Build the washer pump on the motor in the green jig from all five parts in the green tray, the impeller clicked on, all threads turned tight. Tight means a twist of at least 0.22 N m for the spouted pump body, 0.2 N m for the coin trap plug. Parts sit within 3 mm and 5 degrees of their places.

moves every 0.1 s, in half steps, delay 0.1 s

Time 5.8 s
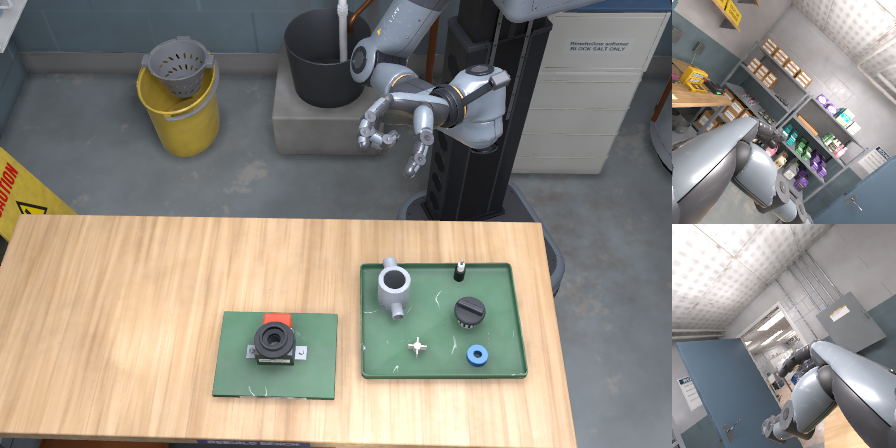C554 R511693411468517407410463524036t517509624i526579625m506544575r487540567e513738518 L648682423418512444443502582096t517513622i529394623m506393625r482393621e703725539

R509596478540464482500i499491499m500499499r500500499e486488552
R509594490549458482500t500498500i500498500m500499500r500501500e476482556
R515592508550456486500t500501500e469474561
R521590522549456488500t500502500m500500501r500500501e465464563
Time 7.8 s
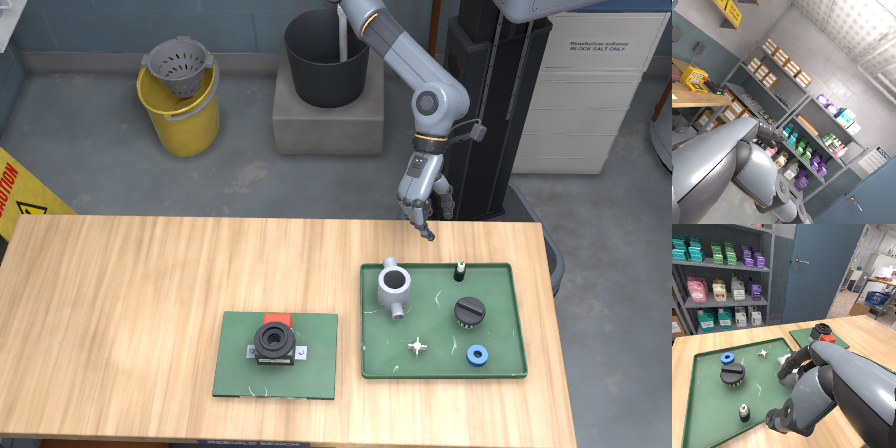C554 R538770443534590474430507429028t517516624i526576625m506544575r487540567e497715552 L648682423418512444443502582096t517513622i529394623m506393625r482393621e703725539

hold
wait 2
R504510498t500505500i500495500
R511522494
R519538488500502500500t500505500i500495500
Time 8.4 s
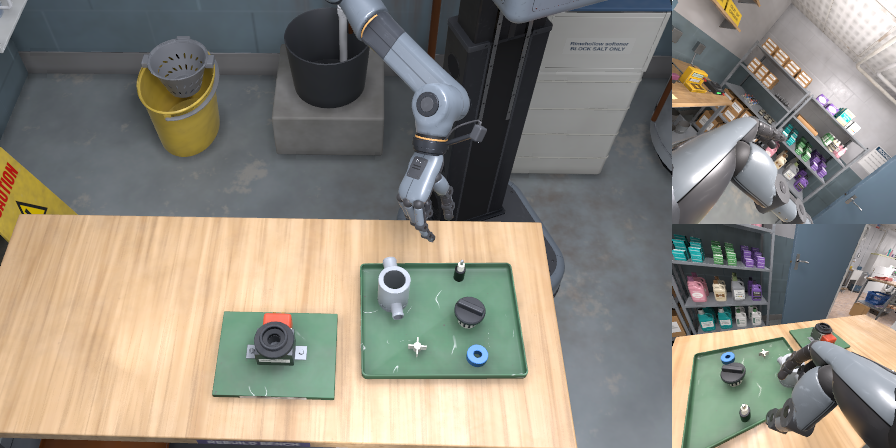C554 R538771443535590474430507429026t517517624i526575625m506544575r487540567e497715552 L648681423418512444443502582096t517513622i529394623m506393625r482393621e703725539

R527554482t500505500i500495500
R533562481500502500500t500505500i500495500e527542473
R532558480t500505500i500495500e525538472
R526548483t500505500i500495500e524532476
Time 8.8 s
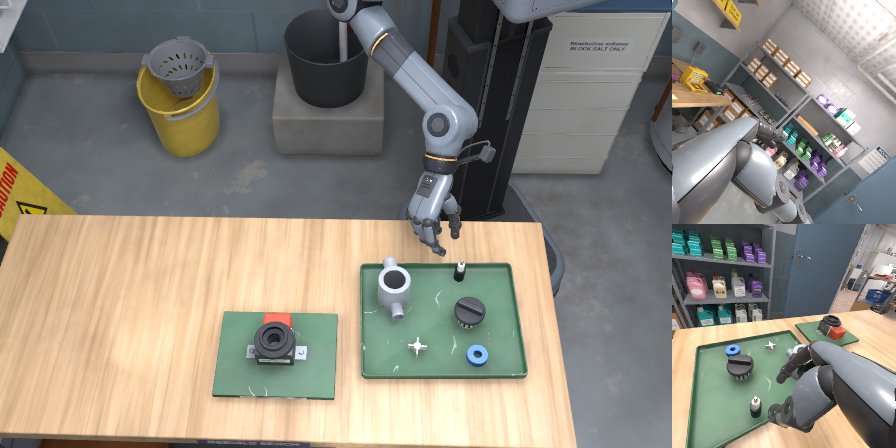C554 R544782439534590474429507430016t517523624i525568625m506544575r487540567e502723547 L648682423418512444443502582096t517513622i529394623m506393625r482393621e703725539

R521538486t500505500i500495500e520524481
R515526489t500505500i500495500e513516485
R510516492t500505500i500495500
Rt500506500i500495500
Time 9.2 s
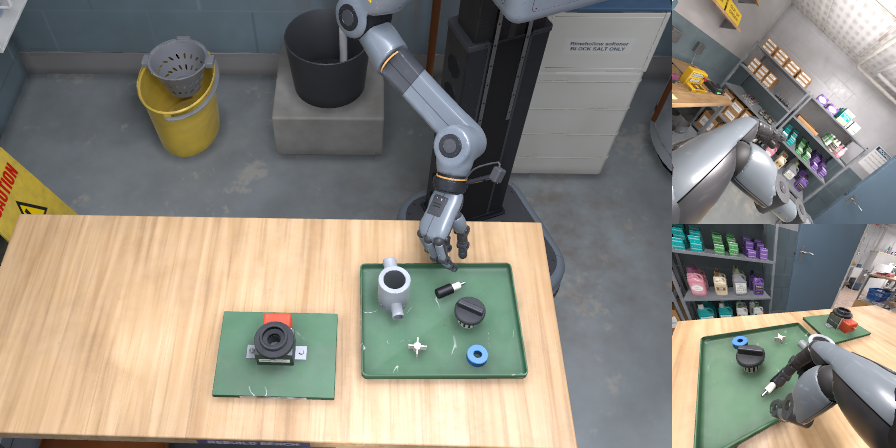C554 R549791436534590474429507430006t517530624i525561625m506544575r487540567e507729543 L648682423418512444443502582096t517513622i529394623m506393625r482393621e703725539

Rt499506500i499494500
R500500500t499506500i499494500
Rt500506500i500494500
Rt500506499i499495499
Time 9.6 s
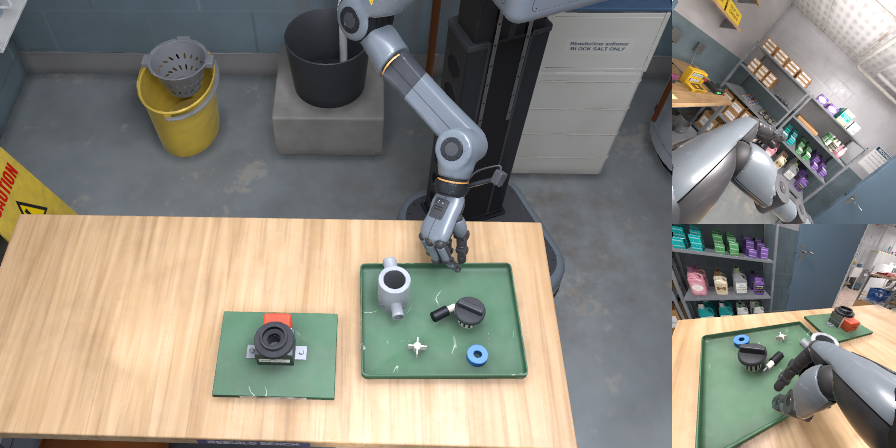C554 R549791436534590474429507430000t516537624i524555625m506544575r487540567e507729542 L648682423418512444443502582096t517513622i529394623m506393625r482393621e703725539

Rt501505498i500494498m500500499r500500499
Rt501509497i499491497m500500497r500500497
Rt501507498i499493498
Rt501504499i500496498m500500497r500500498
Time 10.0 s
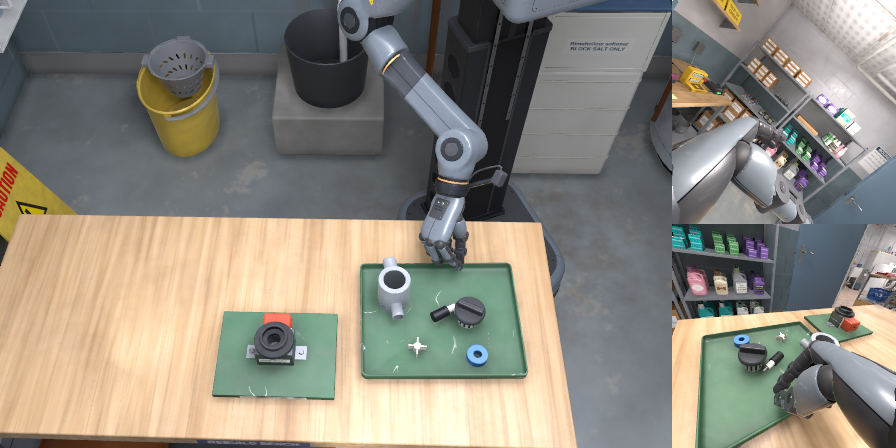C554 R549791436534590474429507430000t516541623i524551625m506544573r487540565e507729542 L648682423418512444443502582096t517513622i529394623m506393625r482393621e703725539

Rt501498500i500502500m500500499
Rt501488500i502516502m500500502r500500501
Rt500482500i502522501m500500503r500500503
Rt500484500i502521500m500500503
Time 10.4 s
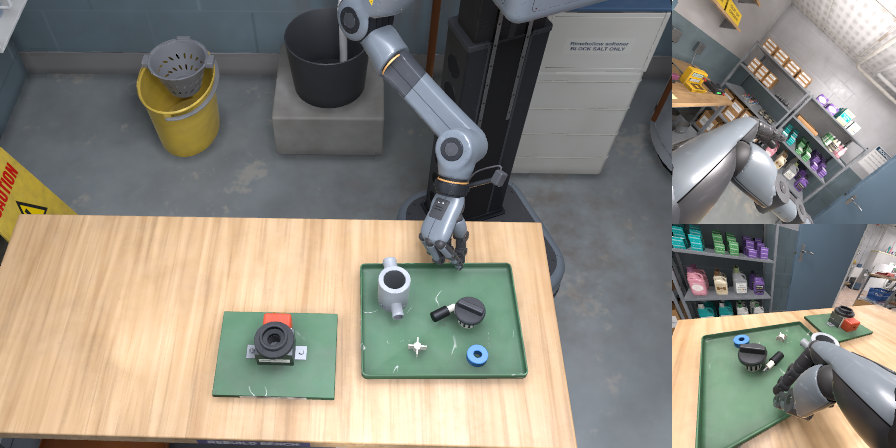C554 R549791436534590474429507430000t517534624i524558626m506544573r487540565e507729542 L648682423418512444443502582096t517513622i529394623m506393625r482393621e703725539

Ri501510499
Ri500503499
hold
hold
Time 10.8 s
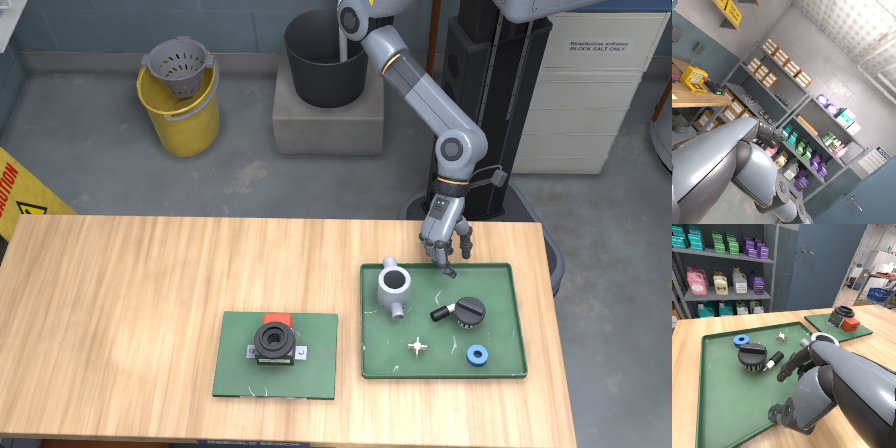C554 R549791436534590474429507430020t517521624i526572625m506544575r487540567e507729542 L648682423418512444443502582096t517513622i529394623m506393625r482393621e703725539

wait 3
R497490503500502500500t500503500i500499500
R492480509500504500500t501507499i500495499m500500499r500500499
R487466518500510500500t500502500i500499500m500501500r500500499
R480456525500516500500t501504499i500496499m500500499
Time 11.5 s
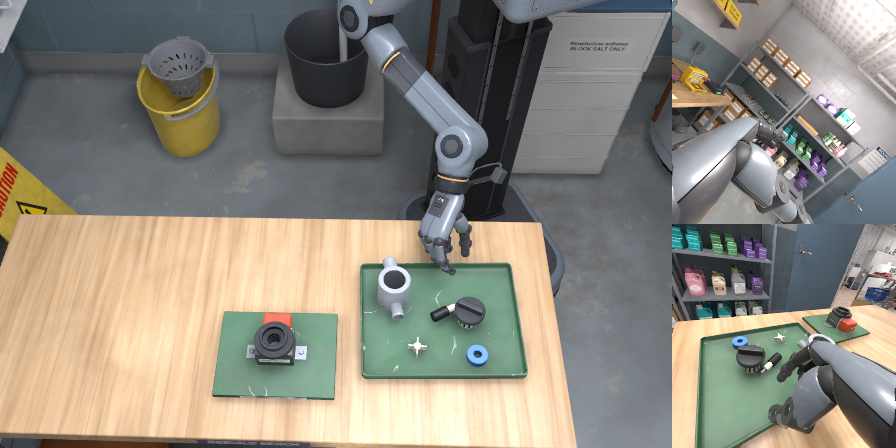C554 R548788437534590473427507432015t517525623i526569624m506544575r487540566e507728545 L648682423418512444443502582096t517513622i529394623m506393625r482393621e703725539

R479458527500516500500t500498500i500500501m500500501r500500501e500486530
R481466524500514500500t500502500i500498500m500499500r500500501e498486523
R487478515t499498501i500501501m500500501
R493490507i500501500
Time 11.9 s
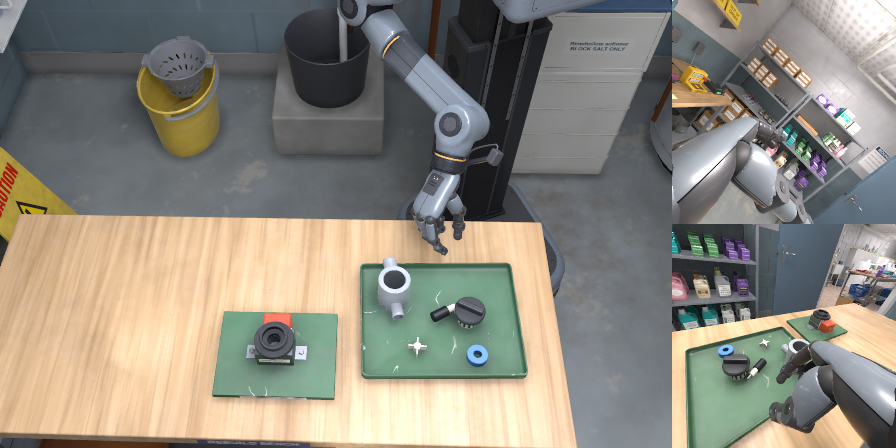C554 R544780442531590469420507440014t517526623i525568625m506543575r487540567e507725551 L648681423418512444443502582096t517513622i529394623m506393625r482393621e703725539

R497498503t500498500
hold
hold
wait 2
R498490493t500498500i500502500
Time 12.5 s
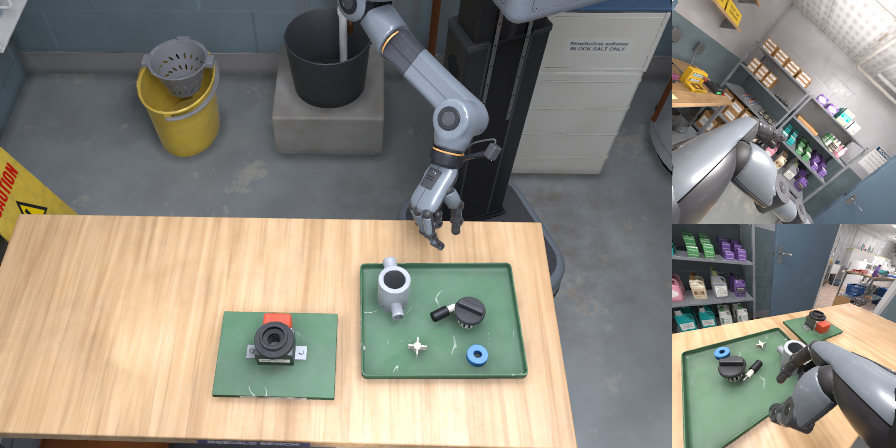C554 R543779443530590469420507440016t517524623i526569625m506544575r487540567e507725551 L648682423418512444443502582096t517513622i529394623m506393625r482393621e703725539

R495482482501496501500
R488484462503476506500
R483492444506452511500
R481500434507434517500e415448412
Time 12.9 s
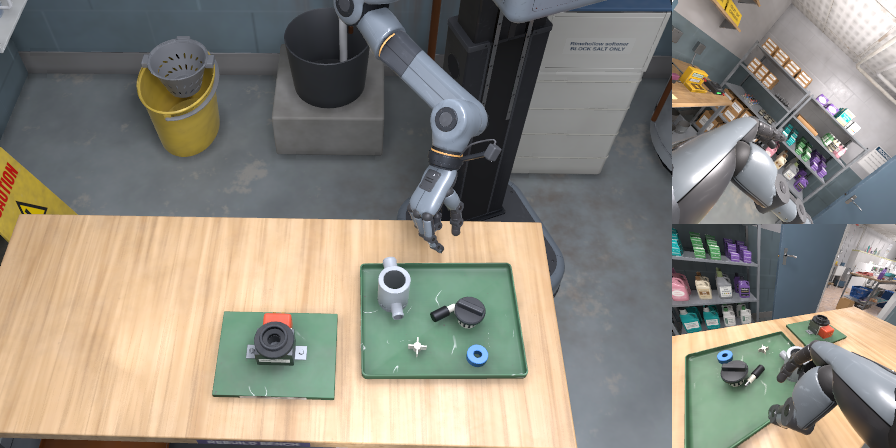C554 R542777439531591473425506435019t517522623i526571625m506544575r487540567e503724547 L648681423418512444443502582096t517513622i529394623m506393625r482393621e703725539

R481508432505424518500e411428398
R481516432502420518500e425420392
R485518436500420518500e443418390
R489520444497428519500e462424396
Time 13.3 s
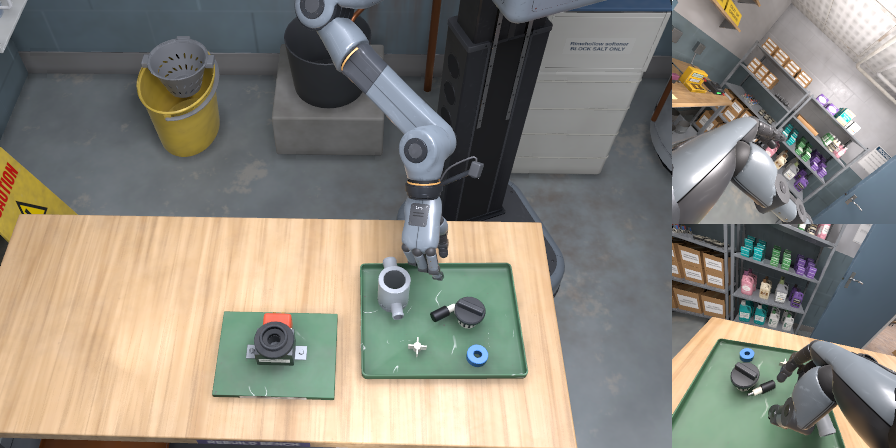C554 R537780423527596495476502403019t517522623i526571625m506544575r487540567e483706520 L647682423418512444443502582096t517513622i529394623m506393625r482393621e703725539

R490524451495438514500e480436406
R491528462495454512500e495458425
R493530472496468507500e504482447
R498528485497482503500e507502471
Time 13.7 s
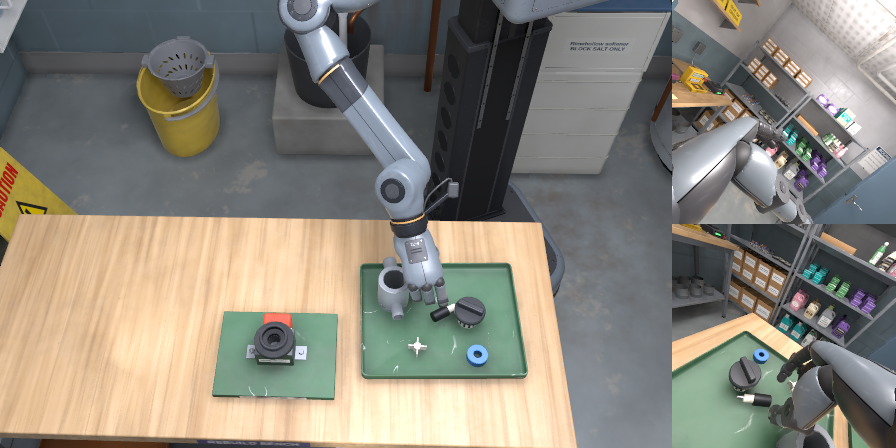C554 R535784414518598502515499401019t517522623i526571625m506544575r487540567e480697506 L648682423418512444443502582096t517513622i529394623m506393625r482393621e703725539

R500520494
R500510500
hold
hold
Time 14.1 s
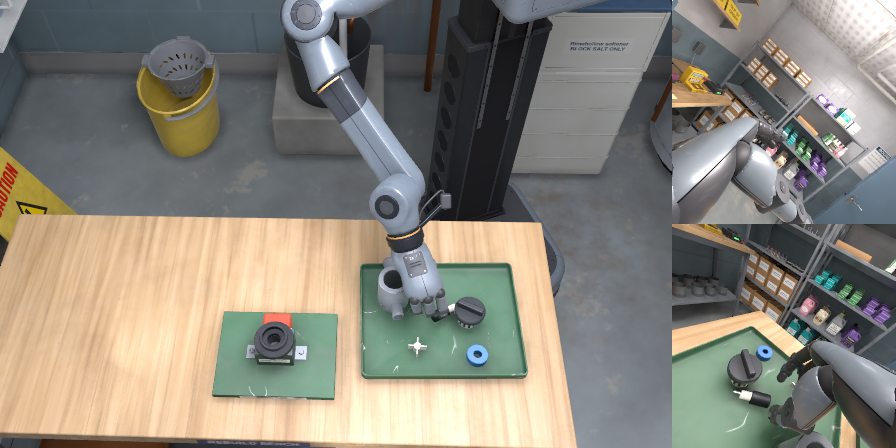C554 R535789412516599502523498403019t517522623i526571625m506544575r487540567e481698502 L648681423418512444443502582096t517513622i529394623m506393625r482393621e703725538

hold
hold
R504512501
R510524501
R514532502
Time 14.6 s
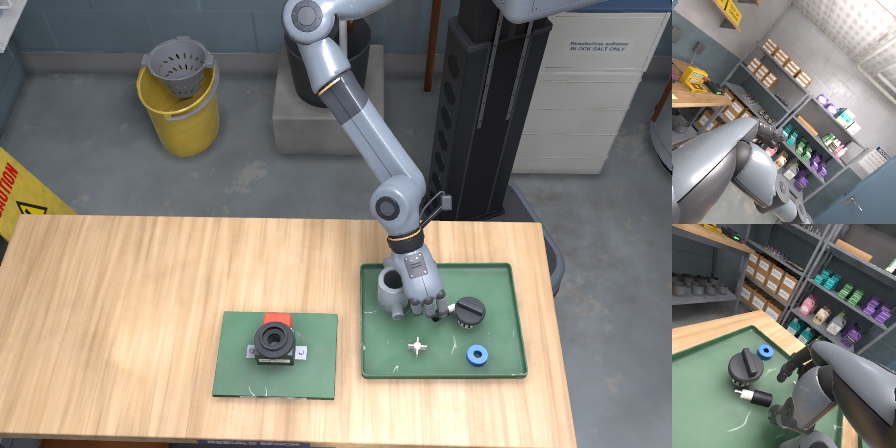C554 R536792412516599502523498403019t517522623i526571625m506544575r487540567e482701502 L648682423418512444443502582096t517513622i529394623m506393625r482393621e703725538

R514536502500502500500
R511534502
R509528502
R504518501
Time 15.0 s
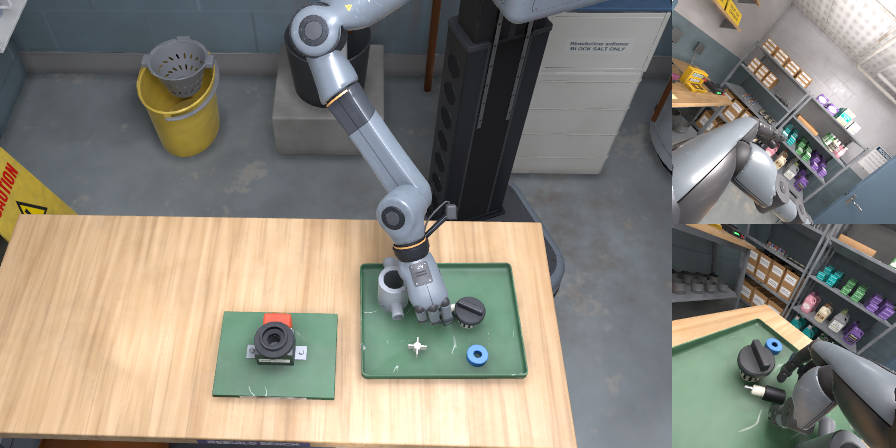C554 R538799413516599502522498402019t517522623i526571625m506544575r487540567e486708503 L648682423418512444443502582096t517513622i529394623m506393625r482393621e703725538

R501510501
R501504501
hold
hold
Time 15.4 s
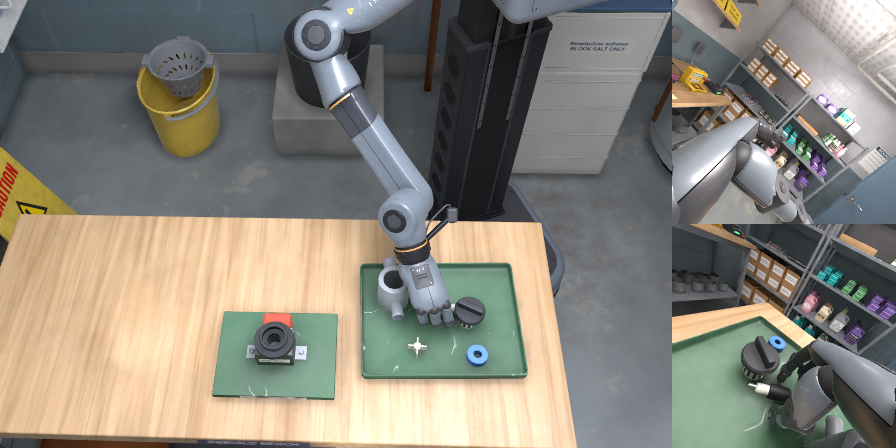C554 R539800413516599502522498402019t517522623i526571625m506544575r487540567e486710503 L648682423418512444443502582096t517513622i529394623m506393625r482393621e703725538

Rt500503500i500497500
Rt500505500i500495500
Ri500495500
Rt500504500i500495500
Rt500503500i500495500
Rt500503500i500495500
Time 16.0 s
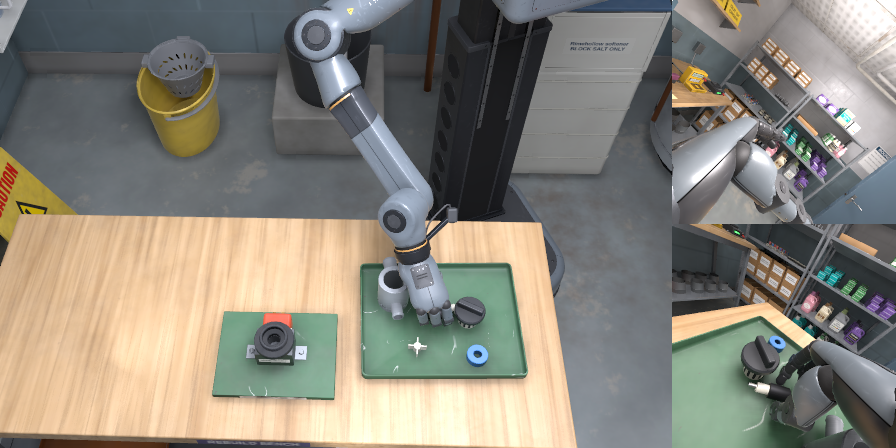C554 R539800413516599502522498402012t517527623i525566625m506544575r487540567e486710503 L648682423418512444443502582096t517513622i529394623m506393625r482393621e703725538

Rt500503500i500495500
Rt500504500i500499500
Rt500503499i499495498m500500499r500500499
Rt501508498i499490497m500500497r500500497
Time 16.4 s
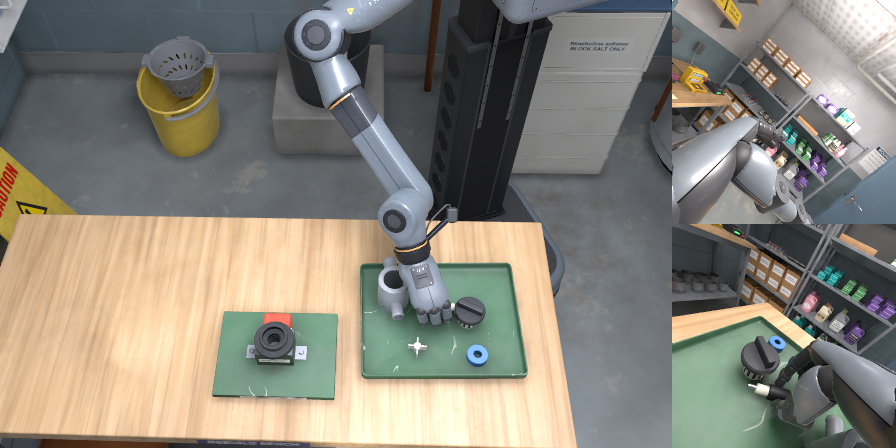C554 R539800413516599502522498402008t517529624i525562626m506544575r487540567e486710503 L648682423418512444443502582096t517513622i529394623m506393625r482393621e703725538

Rt501512496i499486495
Ri499488496m500500497r500500497
Rt502513496i499487495m500500497r500500497
Rt503513497m500500497r500500497
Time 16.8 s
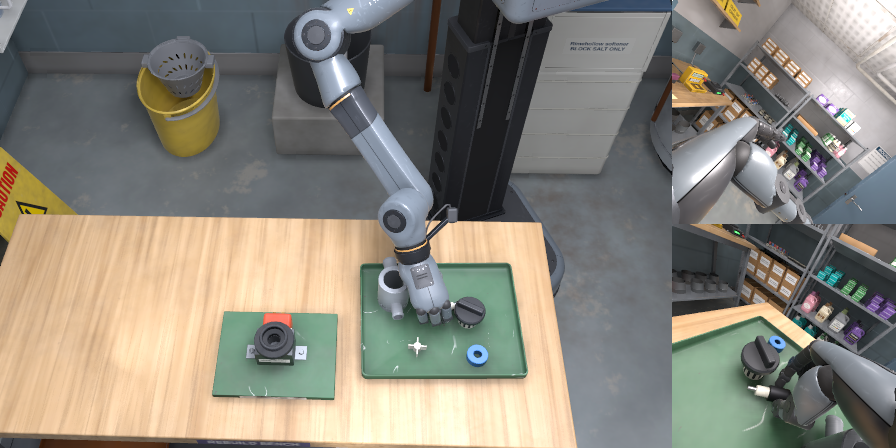C554 R539800413516599502522498402006t515530623i525560625m506544572r487540564e486710503 L648682423418512444443502582096t517513622i529394623m506393625r482393621e703725538

Rm500500497r500500497
hold
R500498500t504513497i499488496m500500497r500500497
R500496503500498500500
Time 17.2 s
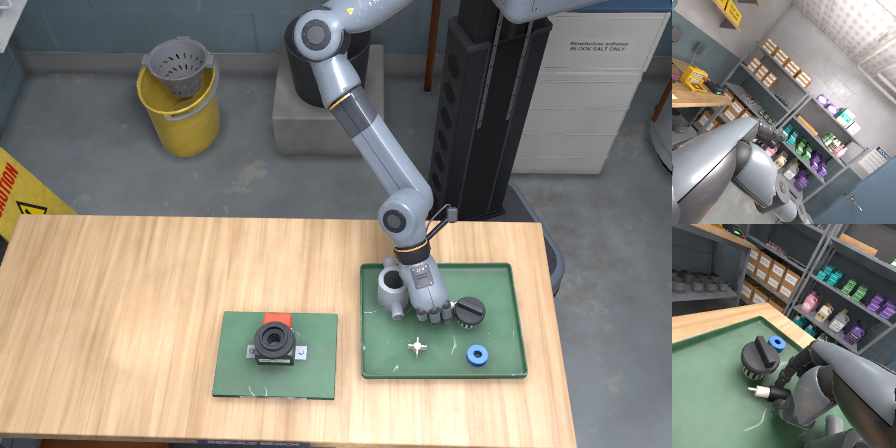C554 R539800413516599502522498402005t515530623i525560625m506544568r487540560e486710503 L648682423418512444443502582096t517513622i529394623m506393625r482393621e703725538

R498494509500492500500m500500497r500501498
R495494514500488500500
R495496520500484500500i499487495m500501498r500501499
R496496523500482500500
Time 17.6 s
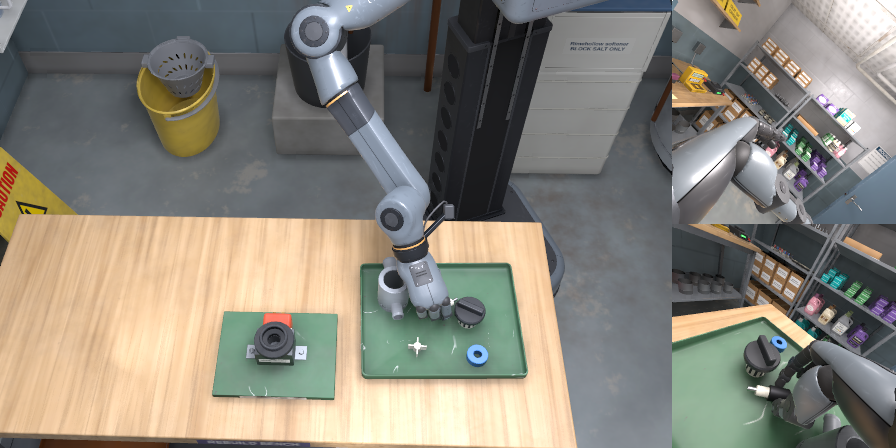C554 R538799415516599503528498404005t516530623i525560625m506544565r487541558e484705502 L648682423418512444443502582096t517513622i529394623m506393625r482393621e703725538

R494498522500484500500
R495502517500486500500m500500499r500501499
R496504513500488500500
R496504510500492500500
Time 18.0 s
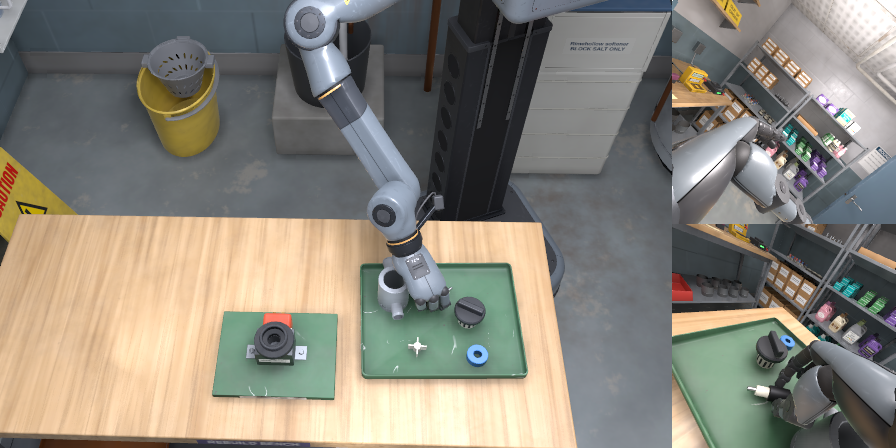C554 R537799420515599505539498408006t516530623i525560625m506545564r487542557e482700501 L648682423418512444443502582096t517513622i529394623m506393625r482393621e703725538

R499504507
hold
hold
R500500500t503510498i499491497
